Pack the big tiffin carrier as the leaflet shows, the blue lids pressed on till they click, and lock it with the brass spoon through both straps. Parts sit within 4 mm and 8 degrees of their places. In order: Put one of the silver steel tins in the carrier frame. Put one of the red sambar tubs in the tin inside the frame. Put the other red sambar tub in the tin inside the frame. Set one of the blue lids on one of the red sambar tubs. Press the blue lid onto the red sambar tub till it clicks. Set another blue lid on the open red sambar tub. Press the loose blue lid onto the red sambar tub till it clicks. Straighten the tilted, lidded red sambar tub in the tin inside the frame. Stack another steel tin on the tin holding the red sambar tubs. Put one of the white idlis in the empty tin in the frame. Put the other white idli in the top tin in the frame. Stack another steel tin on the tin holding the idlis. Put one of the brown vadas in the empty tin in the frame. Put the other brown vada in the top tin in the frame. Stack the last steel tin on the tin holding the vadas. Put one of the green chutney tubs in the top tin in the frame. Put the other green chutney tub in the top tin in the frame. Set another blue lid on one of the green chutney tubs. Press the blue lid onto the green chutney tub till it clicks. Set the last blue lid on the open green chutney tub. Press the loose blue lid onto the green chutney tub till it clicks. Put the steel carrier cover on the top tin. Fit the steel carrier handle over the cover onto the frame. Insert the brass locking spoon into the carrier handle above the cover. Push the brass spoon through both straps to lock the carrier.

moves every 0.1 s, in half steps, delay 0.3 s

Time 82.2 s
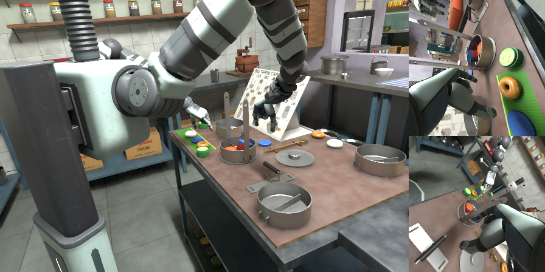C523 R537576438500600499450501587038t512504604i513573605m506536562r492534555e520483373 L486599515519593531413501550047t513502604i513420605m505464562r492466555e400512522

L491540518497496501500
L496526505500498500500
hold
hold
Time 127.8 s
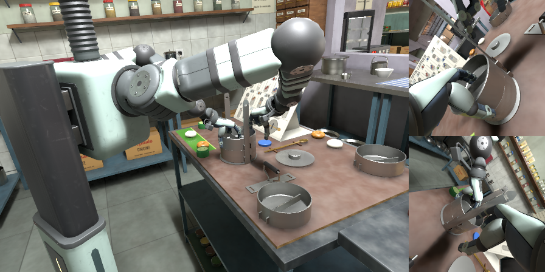C523 R536587454497598521451480585044t512500604i512578605m506537562r492534555e533512364 L514603477516599505409516463066t512502605i519424606m504423606r492463547e438519500

R523480449492508499500e489536466
R524480441490510498500e489534468
R524480436490512498500
R520482430489512500500
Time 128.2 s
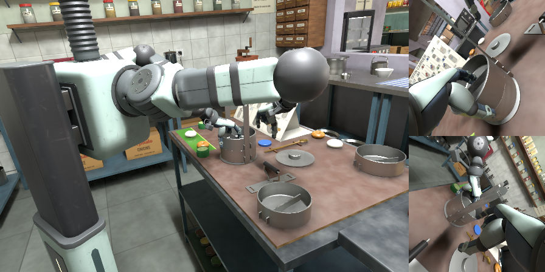C523 R541583446499599516456485589044t512500604i512578605m506537562r492534555e532523356 L514603477515599505409516463066t512502605i519424606m504423606r492463547e438519500

R515480431491512501500
R513484432491510501500
R508488434491510501500e483512477 Le501504498
R504488438491508501500e481506478
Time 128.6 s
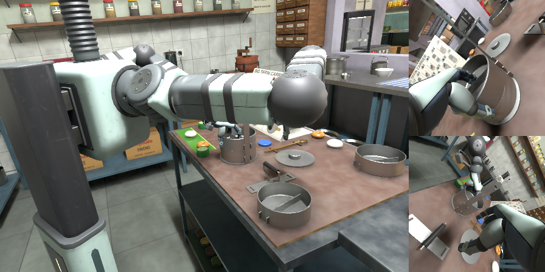C523 R546579431500600509464491593044t512500604i512578605m506537562r492534555e528531348 L514603477515599505409516463066t512502605i519424606m504423606r492463547e438520500

R501490445491508501500e486504482
R502488456494506500500
R499492463496504500500
R498494476497504501500
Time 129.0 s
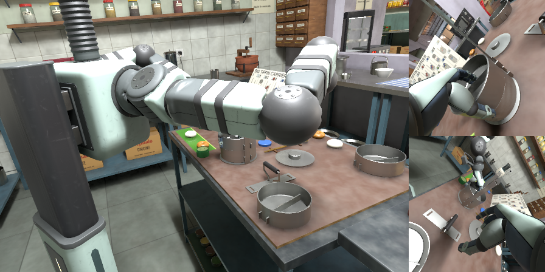C523 R548577417500600503471497596044t512500604i512578605m506537562r492534555e524535341 L514603477516599505409516463066t512502605i519424606m504423606r492463547e438520500

R497496486
hold
hold
R497498501498500499500
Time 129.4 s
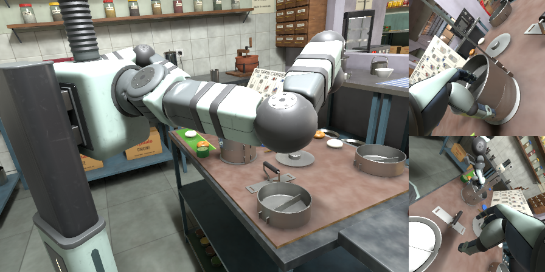C523 R549576410499600501475499597044t512500604i512578605m506537562r492534555e521537338 L514603477515599505409516463066t512502605i519424606m504423606r492463547e438520500

hold
R498498499 L497504497t503460496i500522499m501520497
Lt501485501i500508500m500508499
Lt500501500i500499500m500500501
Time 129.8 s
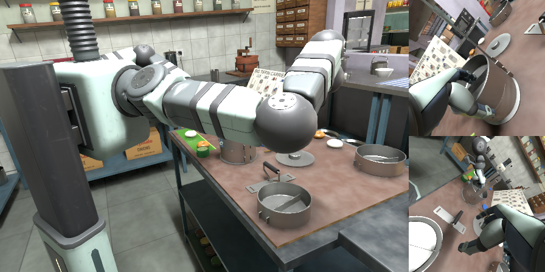C523 R549576410499600500475500597044t512500604i512578605m506537562r492534555e521537338 L514603477515599505409516463066t512502605i519424606m504423606r492463547e438520500

Lm500499500
hold
Lt500500501i500500501m500499500
Lt500501500i500498500m500498500
Lt501505499i500493500m500492500r500501502
L499500502t502504499i501491498m501488499r500501504
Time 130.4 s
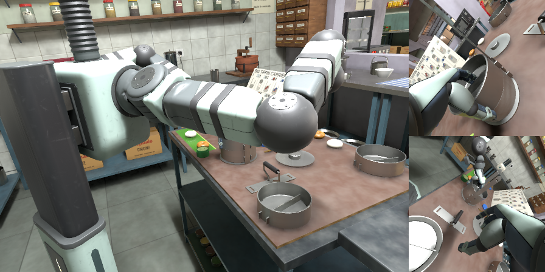C523 R549576409499600500475500597044t512500604i512578605m506537562r492534555e521537338 L514604477516599505409516463071t511505604i519421605m504421606r492463547e438520500

Lt502504499i501492498m501491499r500501504
Lt502502499i501498499m501496499r500501505
Lm501500500r500501504
R495500502t500498500i500502500 L497496501t501499500r500501504
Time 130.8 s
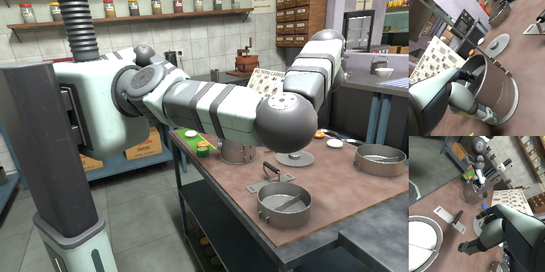C523 R549575409499600500475500597044t512500604i512578605m506537562r492534555e521537338 L514604477516599505409517463080t511509604i519415605m504416606r492464548e438520500

R483502517501500498500 L497478501m500501500
R465506536e499492497 L497458501
R447512557501500496500 L493452502t499499501
R431520570501498496500 L490454503500502500500
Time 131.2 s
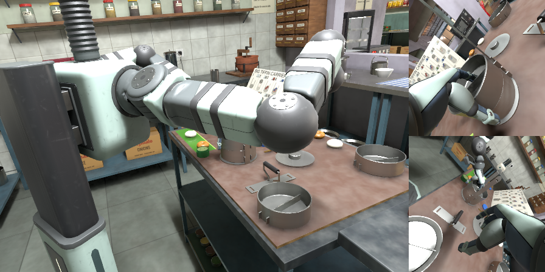C523 R549576410499600500475500597044t512500604i512578605m506537562r492534555e521537338 L514604477516599505409517463080t514512602i520414605m505410605r492465554e438520500

R427522575501498496500 L483460506499504502500
R426524577501500496500 L470464512499506502500
R427520581502500494500 L444472524499510502500e445478543
R429516582503500493500 L422480532499516504500
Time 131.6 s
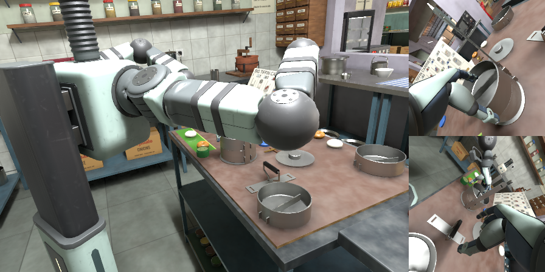C523 R538579421501600500474500597047t512498604i512580605m506537562r492534555e522535339 L513595477516599505408516464080t513511603i520414605m505411605r492466555e436513501

R431512587503498493500 L407486542499518504500
R435508589505498491500 L405492548499518504500
R440504591504498489500 L407492553499518504500
R444502592504498489500 L411488556499518504500e378506546
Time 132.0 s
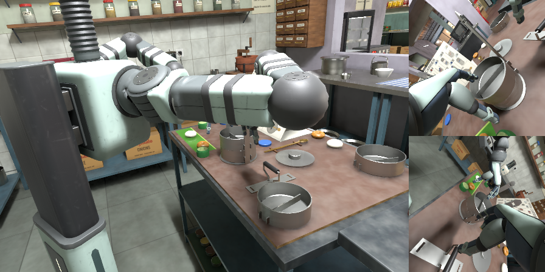C523 R523584439506600501474501597047t512498604i512580605m506537562r492534555e529530349 L502589482514599503405514471080t513511603i520414605m505410605r492466555e424508509

R447502595504498489500 L413486561498518506500e373512536
R449502596505498487500 L416484565498516506500
R449502596506498485500 L416486565500516504500
R450504594506496485500 L417486561500518504500
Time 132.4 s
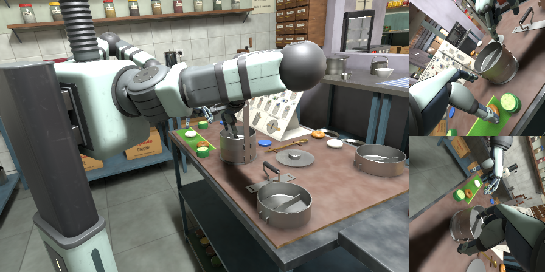C523 R510585459513599503472500596047t512498604i512580605m506537562r492534555e538520373 L482586494512599501402512484080t513511603i520414605m505410605r492466555e399506521

R451508595506496485500 L417486561500518504500
R453512596506496483500 L417488561499516504500
R454516594506496483500e450506616 L415488560500516504500e413524480
R454518594506498483500e443514607 L415488560500518504500e422526479
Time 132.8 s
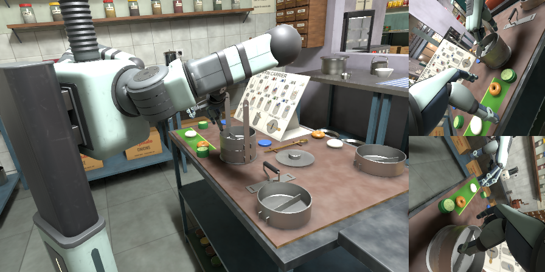C523 R500586480523597507470500596047t512498604i512580605m506537562r492534555e536513403 L464583508509600499400509497080t513511603i520414605m505410605r492466555e373508523

R454518594506498483500e435518599 L417488561500518504500
R455520592506496483500e429522591 L417488561500516504500
R455522592506496483500e424524583 L418486559502516505500
R457522591507496481500e419528574 L421486558502518505500
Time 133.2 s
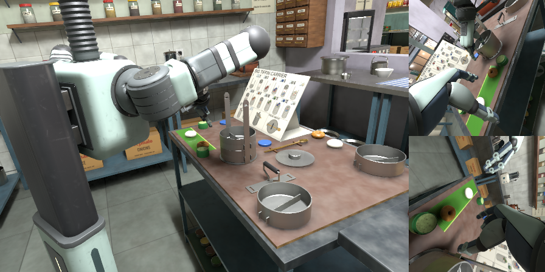C523 R490590502535593511468500595047t512498604i512580605m506537562r492534555e525513429 L445581522506600498401507510080t513511603i520414605m505410605r492466555e352513518

R457526591508496484500 L435488548500514504500
R458528589508496484500e414544558 L452490536500510504500
R461536586506498485500e408556551 L474492518
R465546577505498487500e407564542
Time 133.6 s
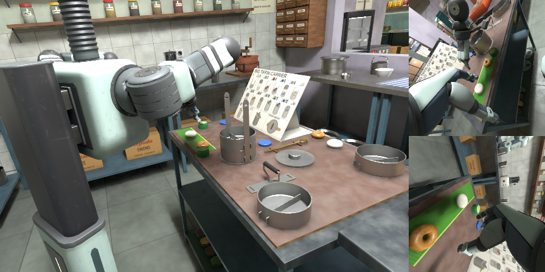C523 R481594521545588515466501594047t512498604i512580605m506537562r492534555e508518447 L429579534504600499402504521080t513511603i520414605m505410605r492466555e342517514

R476548553506498489500e426556528
R487544529505498493500e455550513 L501498496
R496526511e482536504
hold
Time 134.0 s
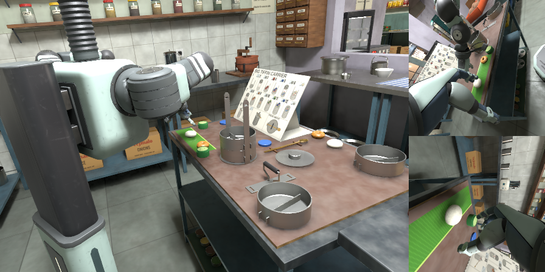C523 R471603543555581520464501593047t512498604i512580605m506537562r492534555e488529458 L420577541502600499404502527080t513511603i520414605m505410605r492466555e341516513

R503500497
hold
hold
hold
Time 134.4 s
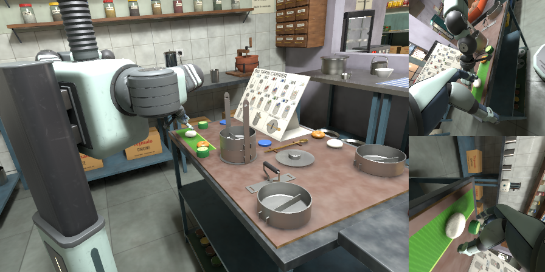C523 R469609547557579522463500593047t512498604i512580605m506537562r492534555e482536460 L420577541502600499404502527080t513511603i520414605m505410605r492466555e342516513

R502498494 L501498496
R503496493 L502498494
hold
R501498496
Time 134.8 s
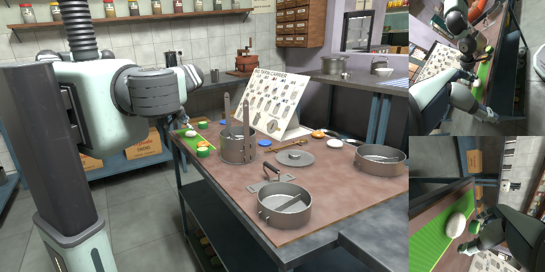C523 R469609547557579522463500593047t512498604i512580605m506537562r492534555e482536460 L420577541502600499404502527080t513511603i520414605m505410605r492466555e342516513

hold
hold
R498512495
R496524494499498502500e494524500
R498528495e499534497
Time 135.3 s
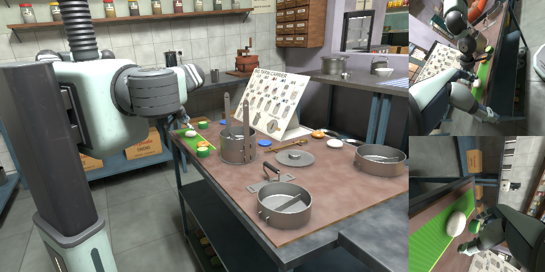C523 R470609547557579522463500593047t512498604i512580605m506537562r492534555e483536459 L420577540502600499404502527080t513511603i520414605m505410605r492466555e342516513

R500528496e497532497
R500528496
R500522496
R499512497
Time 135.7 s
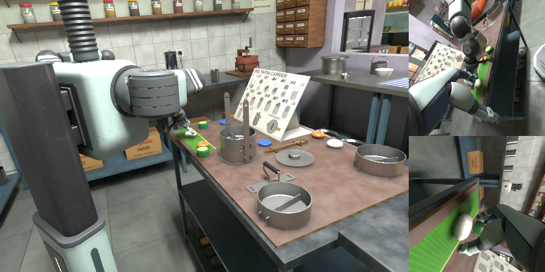C523 R469613546557579522463501593047t512498604i512580605m506537562r492534555e483540459 L420577540502600499404502527080t513511603i520414605m505410605r492466555e342516513

hold
R501498496
Rt500502500i500499500
Rt500505500i500496500
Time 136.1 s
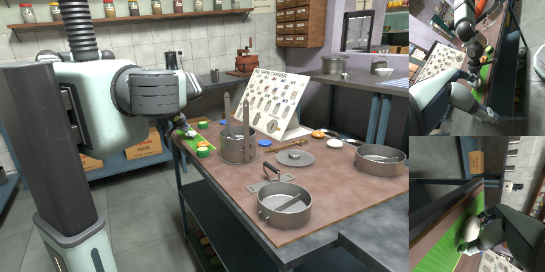C523 R469619546557579522463500593047t512498604i512580605m506537562r492534555e482544459 L420577540502600499404502527080t513511603i520414605m505410605r492466555e342516513

hold
Rt500504500i500496500
Rt500504500i500496500
Rt500504500i500496500
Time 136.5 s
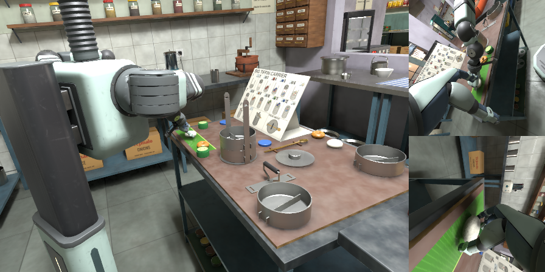C523 R469619546556579522463500593043t513501605i512578605m506537562r492534555e482544459 L420577540502600499404502527080t513511603i520414605m505410605r492466555e342516513

Rt500504500i500496500
Rt500501500i501500500
Rt500504500i501495500m500500499
Rt501509500i501489500m500500497r500500498
Rt501514499i501485499
Rm500500497r500500497
Rt501516499i501485499m500500497
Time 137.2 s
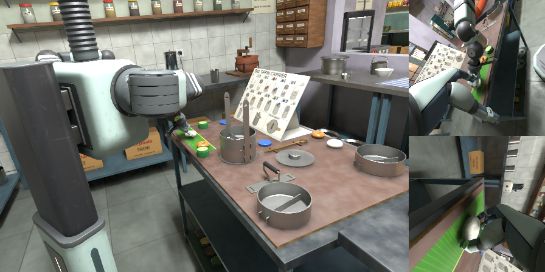C523 R469619546557579522463500593037t513505604i512574605m506537562r492534555e482544459 L420577540502600499404502527080t513511603i520414605m505410605r492466555e342516513

Rr500500498
Rm500500497r500500498
Rr500500498
hold
R501494496m500500498r500500498
R501476496
R504454491
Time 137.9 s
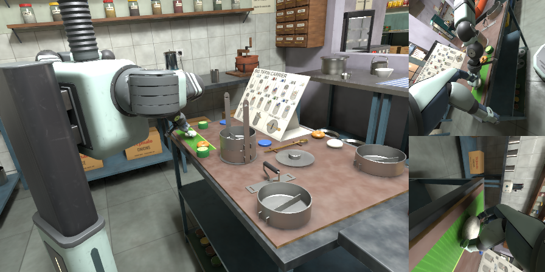C523 R469619546557579522463500593035t513507605i513572605m506537556r492534551e482544459 L420577540502600499404502527080t513511603i520414605m505410605r492466555e342516513

R511440472500504500500m500501498r500501498
R523436451500506500500
R534442432500506500500e571458475 L501498496
R542452417500508500500e576468469
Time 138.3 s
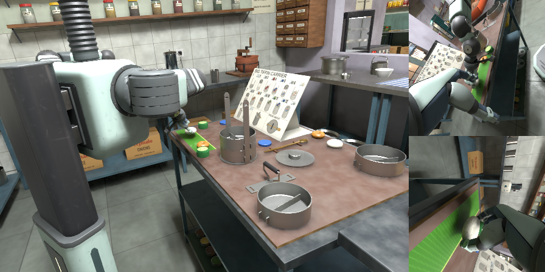C523 R469612545557579522463500593035t513507605i513572605m506537554r492534549e484540459 L420577541502600499404502527080t513511603i520414605m505410605r492466555e342516513

R544458412500510500500r500501499
R542458411500510500500
R543458409500510500500
R542458411498510499500e548476463
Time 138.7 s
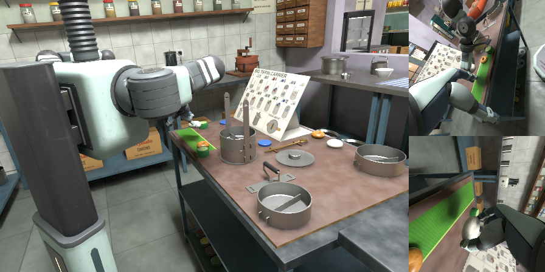C523 R477601530558579520468500595035t513507605i513572605m506538553r492535547e499530454 L420577540502600499404502527080t513511603i520414605m505410605r492466555e342516513

R544460412499508497500e540462462
R546466411501508498500e527432461
R549472409500510500500e517418460
R552478408498510499500e520426452
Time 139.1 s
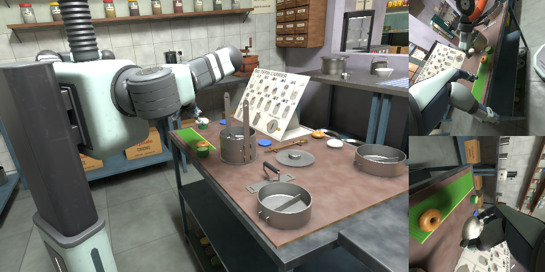C523 R486592511559579516474500597035t513507605i513572605m506538553r492536546e512524445 L420577540502600499404502527080t513511603i520414605m505410605r492466555e342516513

R557486410498508499500e523440445
R563492417497510501500e535462436
R570498434497512501500
R573508459500510500500
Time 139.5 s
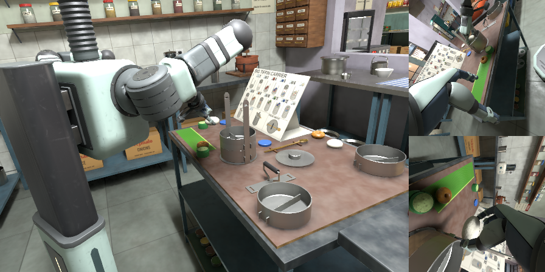C523 R496586494560579513479499598035t513507605i513572605m506538553r492536546e517508435 L420577540502600499404502527080t513511603i520414605m505410605r492466555e342516513

R579518489500510500500
R582526514498510499500
R571524522500508500500
R552518520
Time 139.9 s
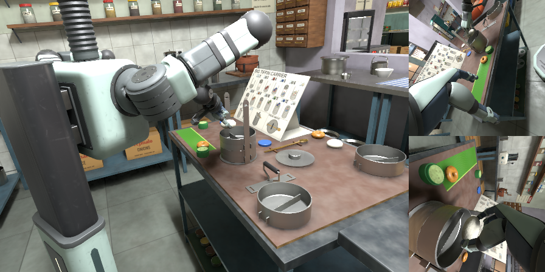C523 R513587480561579508487500599035t513507605i513572605m506538553r492536546e527505420 L420577540502600499404502527080t513511603i520414605m505410605r492466555e342516513

R529508509
hold
R499498497
hold
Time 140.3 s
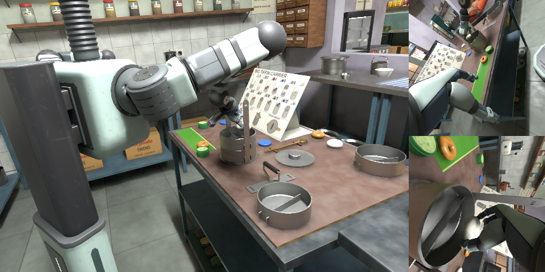C523 R527592485561579504492500600035t513507605i513572605m506538553r492536546e533511412 L420577541502600499404502527080t513511603i520414605m505410605r492466555e342516513

hold
hold
hold
R498498499
hold
